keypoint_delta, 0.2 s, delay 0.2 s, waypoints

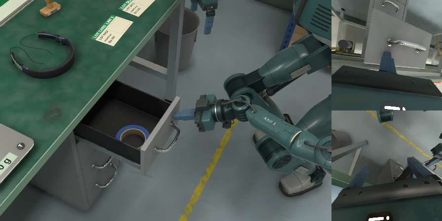R 151 819 1065, 0 100 0, 30 0 -95, 110. L 86 994 805, -88 44 19, -22 -2 -98, 0. Camera 1096, 4 77 64, 100 -5 0

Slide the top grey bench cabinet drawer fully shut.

R500500500 L427497536503506498503505498
